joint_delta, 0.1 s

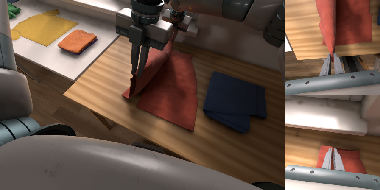R joints 97 8 -102 72 -103 71 -100, 791 10 103, 41 0 -91, -20 -98 -9, 8. L joints 121 27 -99 128 -57 84 -96, 381 103 231, -12 11 -99, -20 -98 -9, 11. Torso joints 588. Base. Camera 121 18 536, 49 13 -86, 25 -97 0

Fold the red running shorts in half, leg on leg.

R500503501505498498502497 L500496500498502501501495 B500500500
